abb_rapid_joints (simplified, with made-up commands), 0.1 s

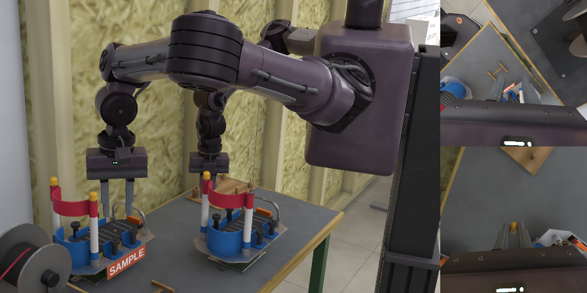R joints 90 44 -120 103 -59 -7 33, 442 -201 100, 1 0 -100, -91 -40 -1, 16. L joints 126 55 -131 110 -73 15 -100, 465 299 278, 0 -1 -100, 87 50 0, 32. Torso joints 782. Base. Camera 19 1149 760, 26 -90 -34, -95 -30 5
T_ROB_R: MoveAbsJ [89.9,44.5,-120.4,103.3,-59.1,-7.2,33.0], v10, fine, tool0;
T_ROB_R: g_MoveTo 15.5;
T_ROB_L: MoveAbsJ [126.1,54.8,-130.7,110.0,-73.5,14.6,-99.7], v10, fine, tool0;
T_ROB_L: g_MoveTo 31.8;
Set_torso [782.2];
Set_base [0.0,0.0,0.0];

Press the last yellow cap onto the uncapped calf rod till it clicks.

T_ROB_R: MoveAbsJ [93.1,42.5,-118.0,112.6,-64.0,-8.1,34.9], v400, fine, tool0;
T_ROB_R: g_MoveTo 0.2;
T_ROB_L: MoveAbsJ [126.0,54.7,-130.7,109.9,-73.4,14.7,-99.7], v10, fine, tool0;
Set_base [-0.1,-0.1,0.0];
